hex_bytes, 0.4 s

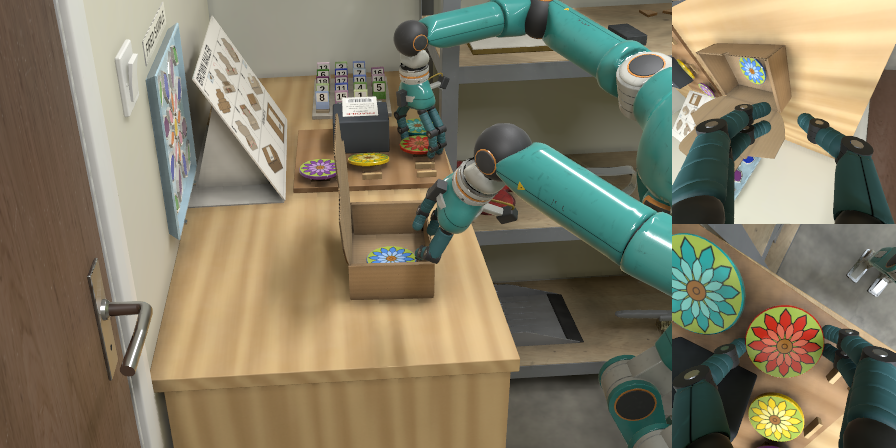R 147 767 1740, 8 100 6, 58 1 -82, 81, tips 0 -50 146, 12 48 146, -12 49 147. L 102 643 1115, -37 79 49, -20 45 -87, 29, tips 0 24 145, 12 -22 147, -12 -22 146. Base. Camera 801, -2 48 88, 100 4 0

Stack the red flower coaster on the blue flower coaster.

8008008008008008007D28008698028007A680080079D800800800800800800800C59800800800800800800800800800800800800
